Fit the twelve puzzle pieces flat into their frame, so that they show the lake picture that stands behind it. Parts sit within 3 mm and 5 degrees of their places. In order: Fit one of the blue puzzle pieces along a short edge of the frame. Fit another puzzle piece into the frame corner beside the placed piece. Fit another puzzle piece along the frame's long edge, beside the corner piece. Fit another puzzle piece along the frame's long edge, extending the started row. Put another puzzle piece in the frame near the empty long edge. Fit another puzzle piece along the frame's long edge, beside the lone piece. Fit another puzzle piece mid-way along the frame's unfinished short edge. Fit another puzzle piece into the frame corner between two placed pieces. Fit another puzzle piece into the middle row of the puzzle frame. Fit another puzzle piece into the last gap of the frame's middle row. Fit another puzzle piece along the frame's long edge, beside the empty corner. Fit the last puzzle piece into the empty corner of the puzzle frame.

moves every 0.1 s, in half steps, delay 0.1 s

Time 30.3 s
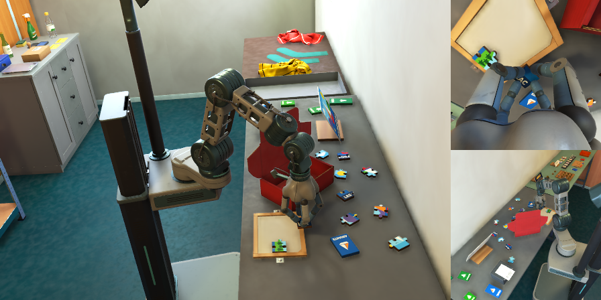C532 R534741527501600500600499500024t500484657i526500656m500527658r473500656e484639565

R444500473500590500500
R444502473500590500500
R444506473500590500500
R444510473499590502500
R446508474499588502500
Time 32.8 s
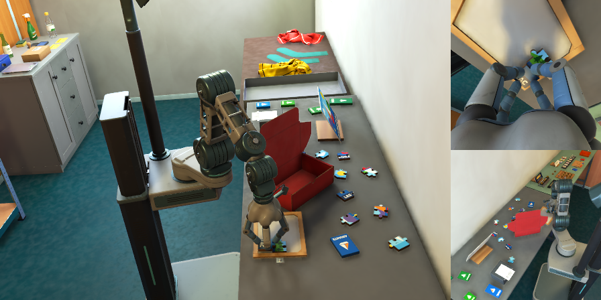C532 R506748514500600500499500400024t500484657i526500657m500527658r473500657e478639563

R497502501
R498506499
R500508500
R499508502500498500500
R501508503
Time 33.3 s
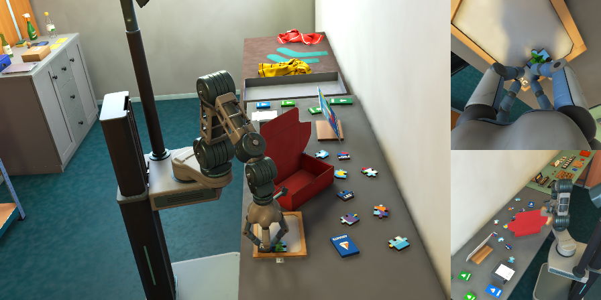C532 R506749514500600500499500400024t500484657i526500657m500527658r473500657e478639562

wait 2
R500500500
hold
Rm500493497
Rt500497500i502500500m500497498r498500500
Rt500487501i507500501m500505499r493500501
Rt500484500i511500501m500510500r490500501
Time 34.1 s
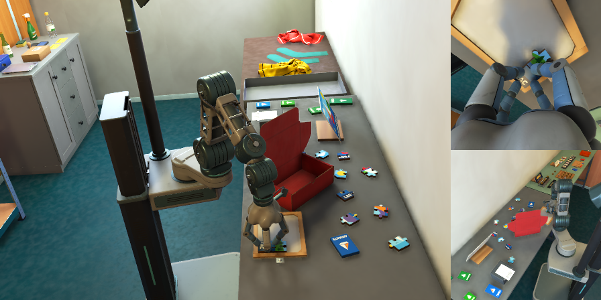C532 R506750514500600500500500400024t500483657i526500657m500527658r473500657e479639562

Rt500483500m500512501
Rm500508500
Rt500494500
hold
hold
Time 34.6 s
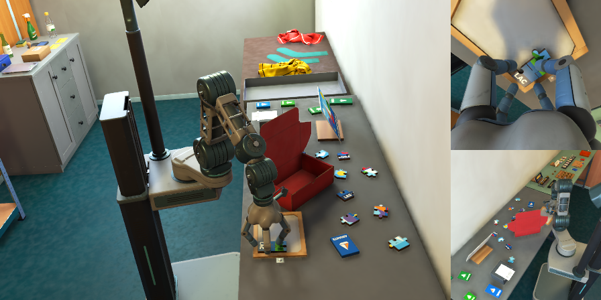C532 R506750514500600500500500400055t500463658i537500658m500537658r463500658e479639562

R500498500
R500496500
R500490500
R500480504
R502462517500496500500
R507442535500490500500
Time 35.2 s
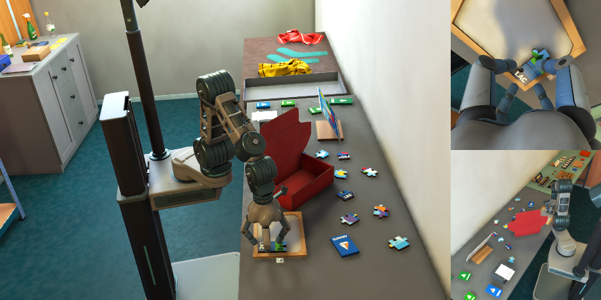C532 R506747514500600500500500400056t500463658i537500658m500538657r463500658e477638566

R513422557500484500500e465486572
R517408572500480500500
R517402581502480501500
R522398584502478501500
R524396580502478501500
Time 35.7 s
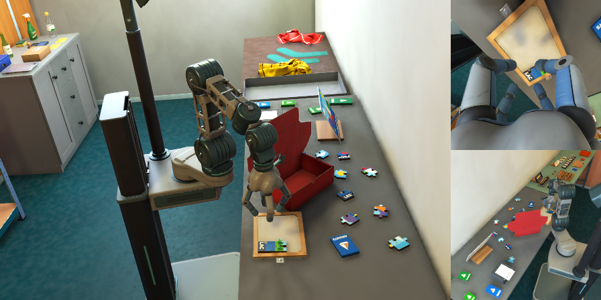C532 R509727529500600499514499401056t500462658i537500658m500538657r463500658e468636583

R522396579502478501500
R522396579502478501500
R524396580502478501500
R522400584502478501500
R519406589502478501500
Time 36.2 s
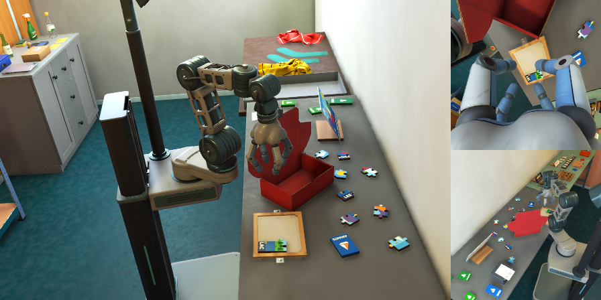C532 R516696553501600499535499406056t500462658i537500658m500538657r463500658e459639599

R516414599501476503500
R514424608502474501500
R506442618502474501500e486506511
R499460623504476502500
R496480629504476502500
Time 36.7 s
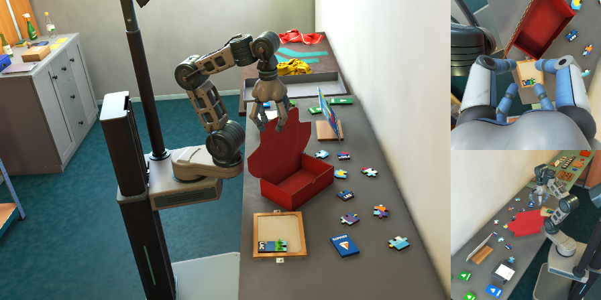C532 R519676581500600499555499417056t500462658i537500658m500538657r463500658e456641604

R497496631502474501500
R497514631502474501500
R500532626503474499500
R506554618503474499500
R514572608502474501500
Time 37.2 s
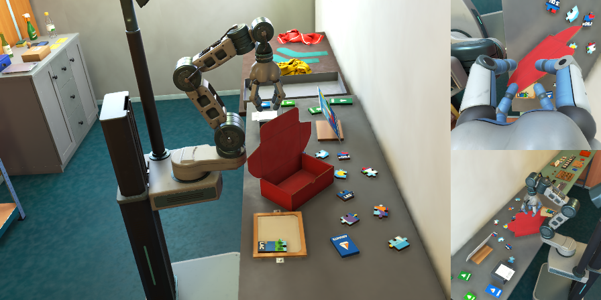C532 R518678612500600499571499430056t500462658i537500658m500538657r463500658e453643608

R525588594502474501500
R535598581503476499500e530488500
R539606568503478499500
R547612558501478498500
R551616554501478498500
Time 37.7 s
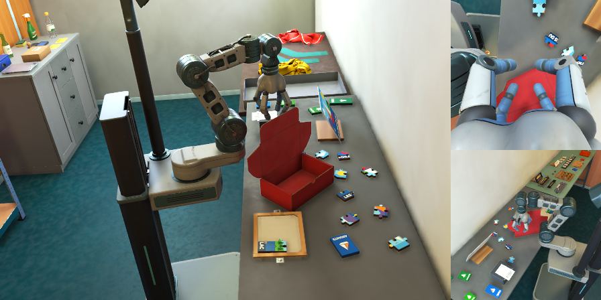C532 R525702635499600500585500447056t500462658i537500658m500538657r463500658e458640610

R556616545503480499500
R559614538503482499500
R559610533502484496500
R553600528502486496500
R545586521501488498500
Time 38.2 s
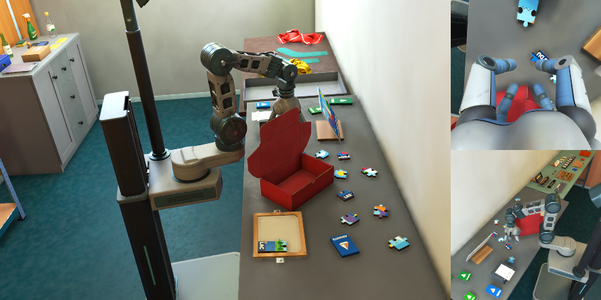C532 R540732647499600499593501463056t500462658i537500658m500538657r463500658e481636620

R534566513501492498500
R522548509502494496500
R512528504
R504512500
hold
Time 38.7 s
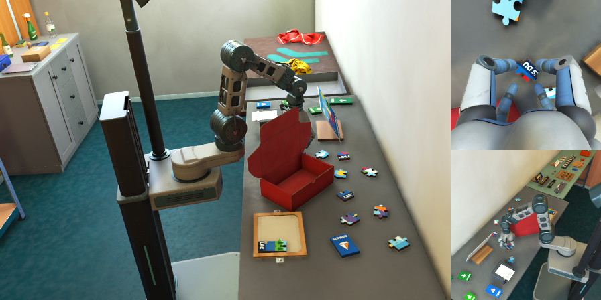C532 R548748650500600500595500470056t500462658i537500658m500538657r463500658e496638627

R500500500
hold
hold
R502512501
R503524499
R503526499
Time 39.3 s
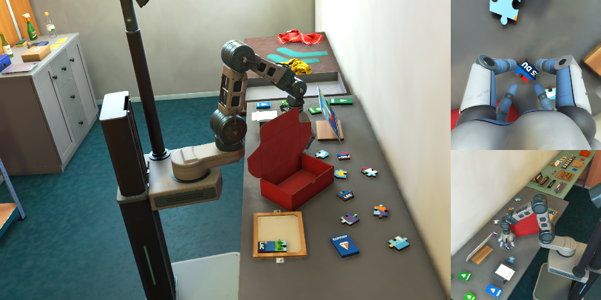C532 R548750651500600500595500470056t500462658i537500658m500538657r463500658e498638628

R501518498
R498510499
hold
hold
Ri494500500m500495500r505500500
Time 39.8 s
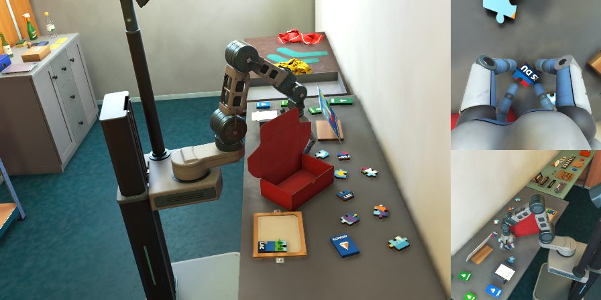C532 R548753650500600500595500470056t500463658i537500658m500538657r463500658e500639628

hold
Ri494500500r505500500
Ri494500500m500495500r505500500
Ri494500500m500494500r505500500
Ri494500500r505500500
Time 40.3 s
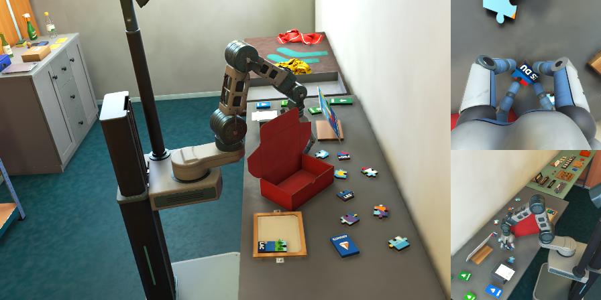C532 R548753650500600500595500470054t500462658i530500658m500535658r469500658e499639628

Ri494500500m500493500r505500500
Ri494500500m500493499r505500500
Ri494500500m500492499r505500500
Ri494500500m500492499r505500500
Ri494500499m500493499r505500500
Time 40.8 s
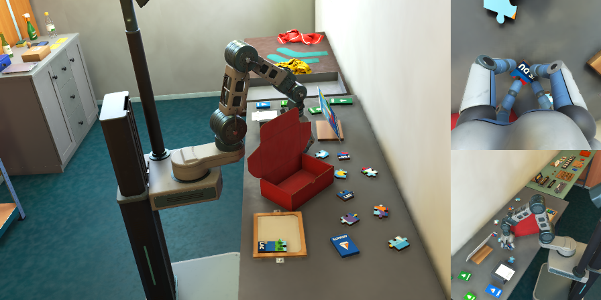C532 R548753650501600500595500470047t500462658i522500658m500528658r476500658e499639628

Ri493500499m500499500r502500500
Ri493500499m500499499r500500499
Rt500501500i497500499m500496499r503500499
R499506497t500505499i493500497m500491497r508500497
Rt500505498i493500496m500490496r510500496
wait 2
R501498498
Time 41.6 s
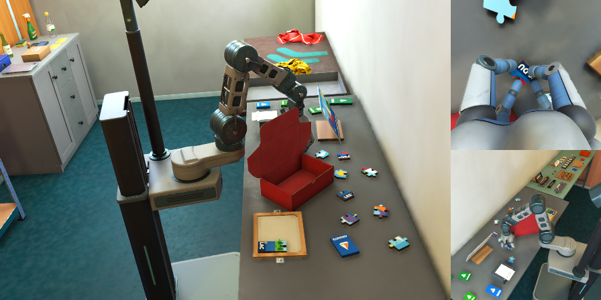C532 R548752650501600500595499470045t500463657i519500658m500527658r476500658e499639628

R498486499m500491497
R494462495500498500500
R483440489500492500500
R466416478499484502500
R454400467499478502500
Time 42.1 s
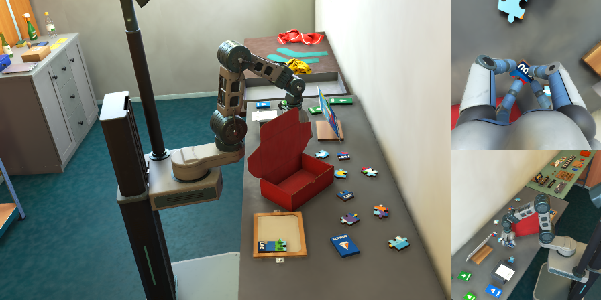C532 R546743649501600500597500474045t500462657i519500658m500527658r476500658e493637625

R447392459500476500500
R444390455499474502500
R445388454499472502500
R448386453499470502500
R450388449498470504500
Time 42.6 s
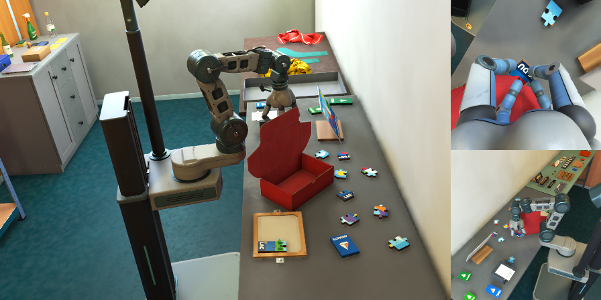C532 R531713637501600501600499498045t500462657i519500658m500527658r476500658e467638610

R455388447498470504500
R461390441499470502500e473512461
R463394431499468502500
R471404417499466502500
R480416408499466502500
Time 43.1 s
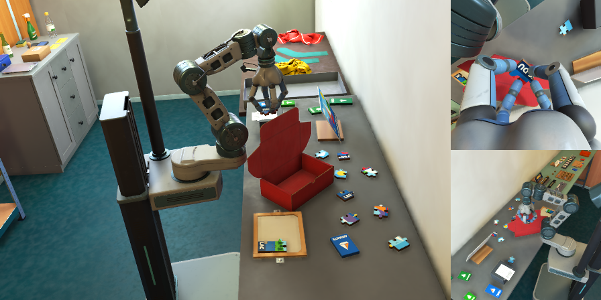C532 R520684621501600501596499526045t500462657i519500658m500527658r476500658e455642599

R490434393498466504500
R499454380496464503500
R503480373497464501500
R504502371498464499500
R502528375498464499500
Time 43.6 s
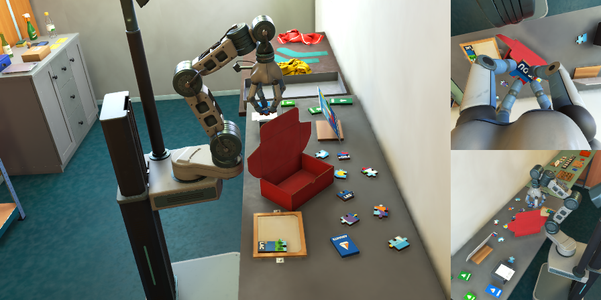C532 R518672591500600501583500556045t500462657i519500658m500527658r476500658e454640592

R500550383497464501500
R493570393497464501500
R485584402498466499500
R480596413498466499500
R478602421498466499500
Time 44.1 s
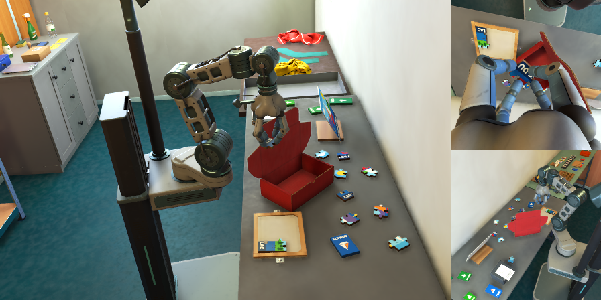C532 R516689563500600501560500580045t500462657i519500658m500527658r476500658e450639585

R478606425498466499500
R473608425499468497500
R474608428498468499500
R474608428498468499500
R479608428498466499500
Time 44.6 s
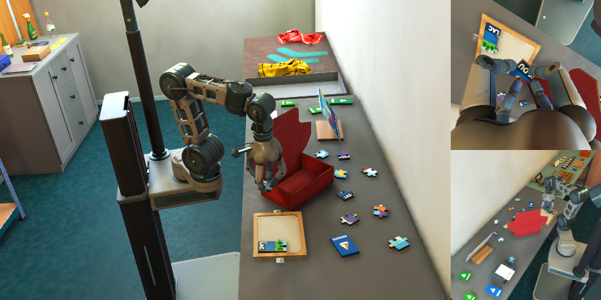C532 R510717543499600501533499594045t500462657i519500658m500527658r476500658e449637580

R479606428498468499500
R482596434496472498500
R486584445496476498500
R490566463498484499500
R493550478498492499500
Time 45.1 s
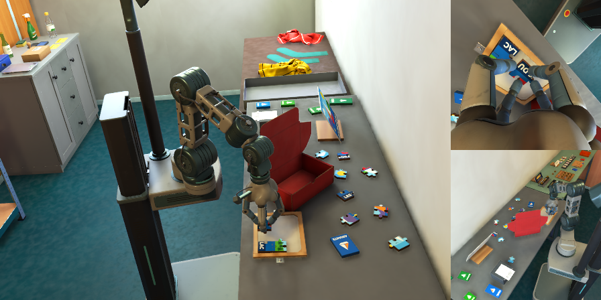C532 R505742527499600501508499600045t500462657i519500658m500527658r476500658e459636566

R497530489498496499500
R499514497
hold
R500502500
hold
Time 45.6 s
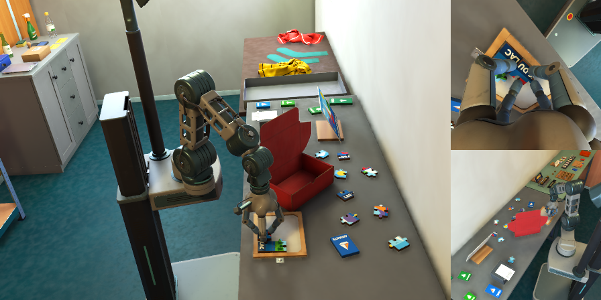C532 R504748525500600500505500600045t500462657i519500658m500527658r476500658e462637562

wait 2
R502500501
R503502504
R503504504
R501506503
R500508500
R500508500
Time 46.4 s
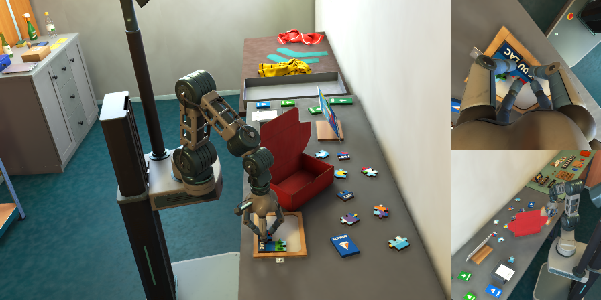C532 R505749526500600500506500600045t500462657i519500658m500527658r476500658e463637562

R499506497
R499504497
hold
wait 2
Rt500505499i494500497m500493497r507500497
Rt500502500i505500499m500501499r498500499
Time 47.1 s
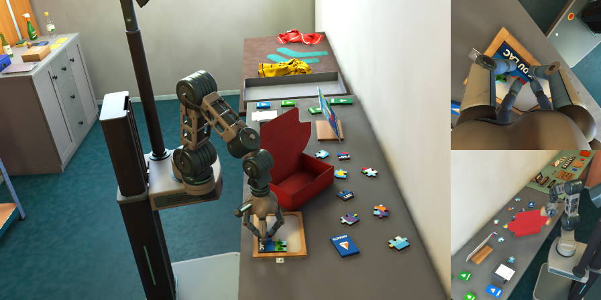C532 R505750525500600500505500600045t500462657i519500658m500527658r476500658e464637561

Rt500499500i516500499m500510499r488500499
Rt500498500i520500500m500513500r484500500
hold
hold
hold
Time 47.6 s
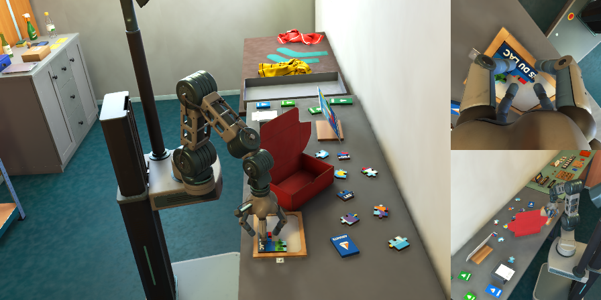C532 R505750525500600500505500600059t500461657i538500657m500538658r462500657e464637561

hold
R500498500
hold
R500494500
R500486500
R509472509
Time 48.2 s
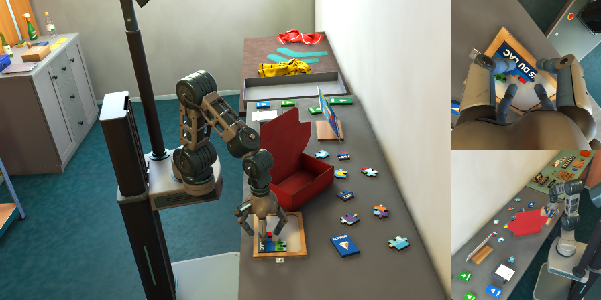C532 R505750525500600500505500600060t500461657i540500658m500540658r460500658e464637561

R520458526
R540448548
R558440571500498500500
R572440587
R578444592502498501500
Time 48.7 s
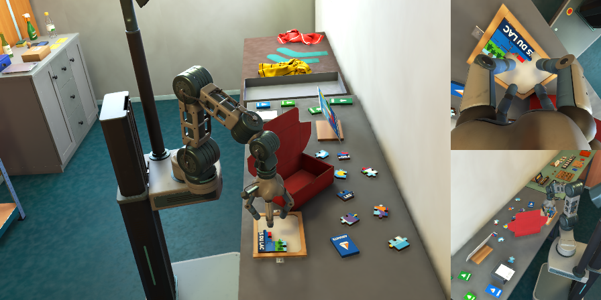C532 R513738535500600500505500600060t500461657i540500658m500540658r460500658e461636569

R581456596502498501500
R583472600
R584484602500498500500
R586492603
R586494603503498499500
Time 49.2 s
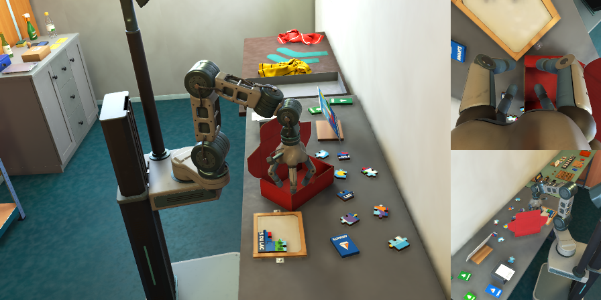C532 R535728561500600499504501600060t500461657i540500658m500540658r460500658e470636578

R585494605503498499500
R582494606
R582498608
R582506608501498498500
R580514607
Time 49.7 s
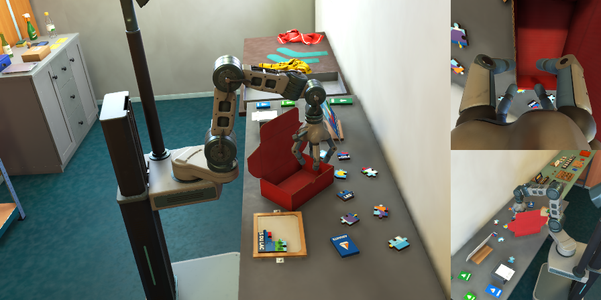C532 R560726592499600500502500600060t500461657i540500658m500540658r460500658e494638590

R578524606
R577534603501498498500
R574542601
R571548598
R564552590
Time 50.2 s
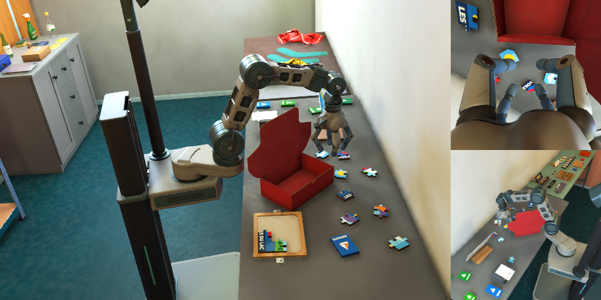C532 R580735620499600500501500600060t500461657i540500658m500540658r460500658e516647607

R555552576499498497500
R542546558
R529538535501500498500
R516526517
R506514505
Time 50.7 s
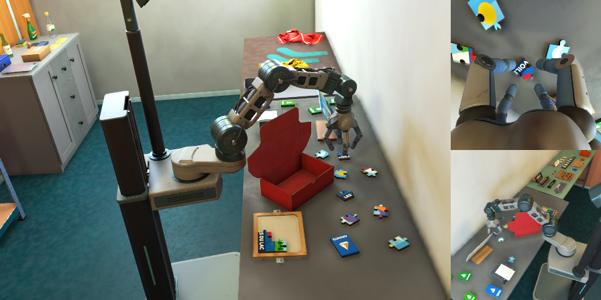C532 R592747637499600500500500600060t500461657i540500658m500540658r460500658e528657617

R502504501
R500500500
hold
hold
R500512500t500504500i495500500m500494500r505500500
R502524501500498500500
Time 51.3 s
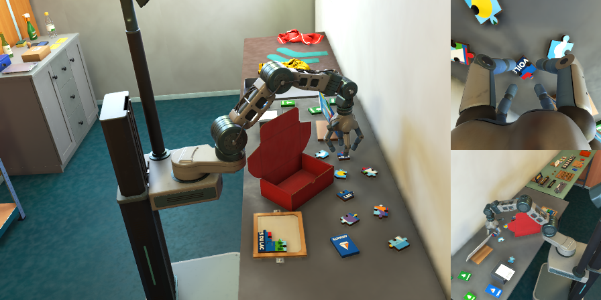C532 R592749637500600500500500600059t500461657i539500657m500539658r461500658e528657617

R502526501t500504500i495500500r505500500e506514497
R500520500t500504500i495500500m500496500r505500500
Rt500503499i495500498m500495498r505500498
Rt500509497i486500495m500485495r514500495
R500500500t500502500i496500499m500495499r504500499
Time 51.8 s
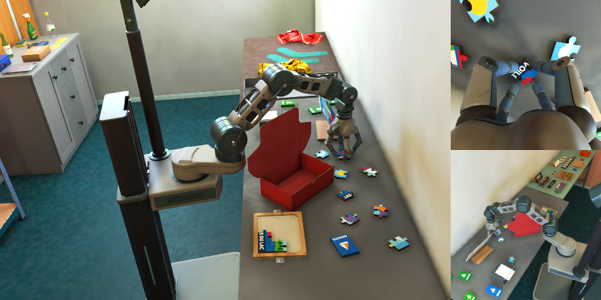C532 R593753637500600500499500600046t500467657i532500657m500532657r468500657e529659617

Rt500503499i494500498m500494498r506500498
Rt500503500i497500500m500496499r504500500
Rt500497501i506500502m500506502r494500502
Rt500497502i507500503m500508503r493500503
R501502498t500496502
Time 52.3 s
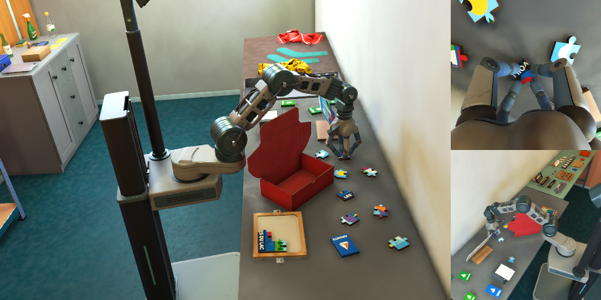C532 R593753637500600500499500600038t500470656i527500656m500527656r473500656e529659617

Rm500504501
Rt500497502m500501500
R499504497
Rt500496502
Rt500496501
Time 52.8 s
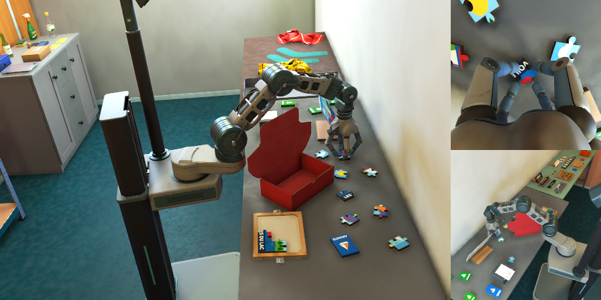C532 R593753637500600500499500600044t500469658i532500658m500532658r468500658e529659617

Rt500505500i495500500m500494500r505500500
hold
Rt500505500i495500500m500499500r505500500
Rt500506500i495500500r505500500
R501504503t500501500i495500500r505500500
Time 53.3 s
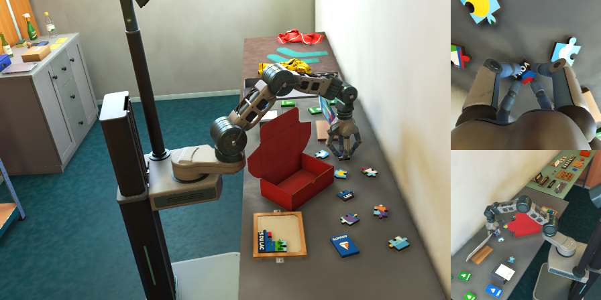C532 R593753637500600500500500600036t500475658i526500658m500529658r474500658e529659617

Rt500499500i495500500m500502500r505500500
Ri495500500r505500500
Ri494500500r505500500
Ri495500500r505500500
R500506500t500502499i497500498m500496499r504500498
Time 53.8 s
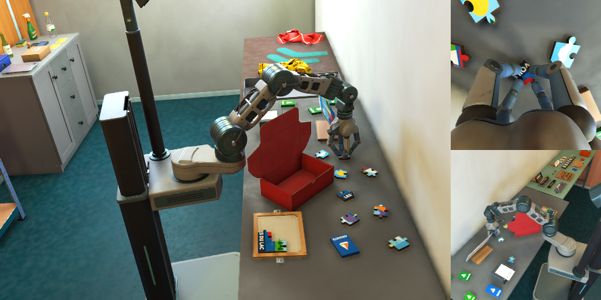C532 R593752637500600500499500600038t500474657i521500659m500531658r479500659e529659617

Rt500505498i493500496m500492497r508500496
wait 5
R500498500
R499488497500502500500
R494468490500504500500
R487448477500508500500
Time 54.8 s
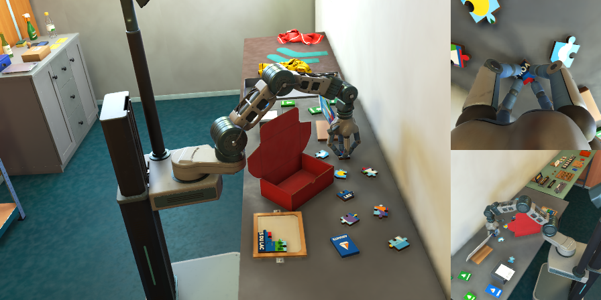C532 R593751637500600500500500600035t500475657i522500658m500529657r479500658e528658616

R474434455500518500500
R460428434500528500500
R449428417500534500500
R443434410499536502500
R438444407501538503500
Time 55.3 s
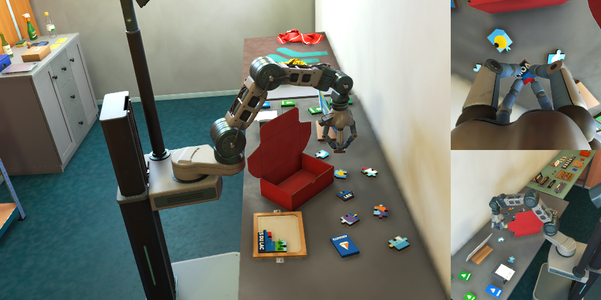C532 R584735623501600500519500598035t500475657i522500658m500529657r479500658e517648607

R434454405501538503500
R428464404499538502500
R424476404499538502500
R422486403499540502500
R420494402501540503500
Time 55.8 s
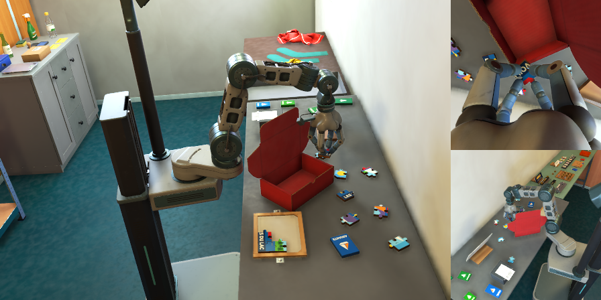C532 R564723596501600500555500583035t500475657i522500658m500529657r479500658e492638591

R418500406501538503500
R417502407499538502500
R416502409499540502500e430496470
R416504409499540502500
R414504410499540502500
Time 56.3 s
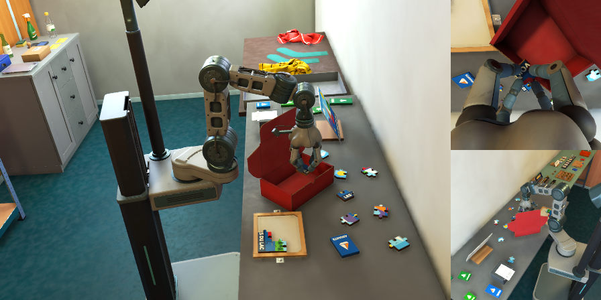C532 R542723570500600500582500558035t500475657i522500658m500529657r479500658e472636583

R415504413500542500500
R417516416500542500500
R419532417499542502500
R427550424499542502500
R434564432499540502500
